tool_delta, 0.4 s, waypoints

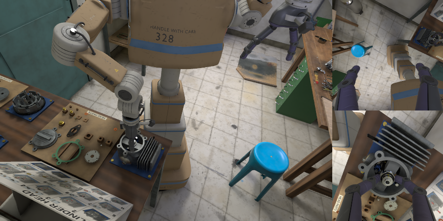R -66 710 450, 0 100 0, 10 0 -99, 28, tips 0 -23 145, 0 22 146. L 341 305 528, 0 100 0, -100 0 -9, 126, tips 0 75 146, 0 -74 147. Base. Camera 790, 8 74 67, 99 -10 0

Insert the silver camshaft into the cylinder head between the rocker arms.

R499499500500500500489t500499500i500499500 L500500500500500500500
